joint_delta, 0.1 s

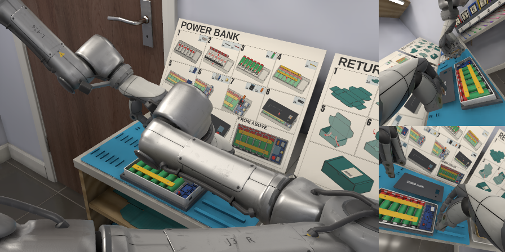R joints 63 50 -71 126 44 -86 102, 586 -98 64, -12 16 -98, 97 -18 -14, 0, tips 18 39 123, 19 62 124, 7 48 70, -11 45 62. L joints 101 53 -126 108 59 11 33, 639 65 82, 8 -24 -97, -30 92 -25, 0, tips 22 -47 87, 19 -50 134, 6 -47 80, -11 -43 72. Torso joints 651. Base. Camera 65 -489 604, 66 53 -53, 63 -78 0

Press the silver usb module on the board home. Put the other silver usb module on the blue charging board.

R494500502506539547432499t501506498i501494497m500500500r500500500 Lt500500500i500499501m500500500r500500500 B500500500
